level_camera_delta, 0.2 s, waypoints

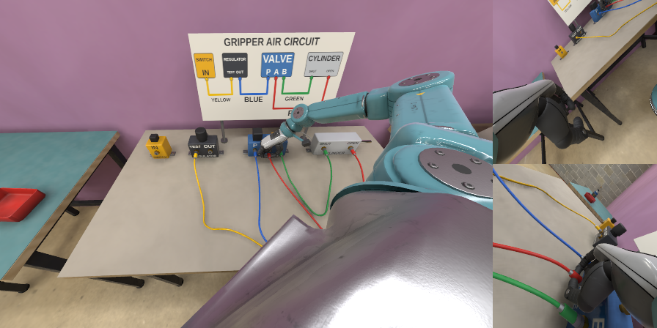R 96 515 488, 0 100 2, -100 0 -4, 0, tips 18 36 105, 19 57 106, 7 45 63. L -461 427 -120, 0 100 0, -2 0 -100, 9, tips 18 -30 106, 18 -65 107, 7 -43 74. Base. Head -42 49. Camera 1406, 0 75 66, 100 0 0

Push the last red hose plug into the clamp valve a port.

R500499503500500500499t502515492i504483489m500500500 L500500501500500499501t500500500i501501500m500500500 B500500500 E503500
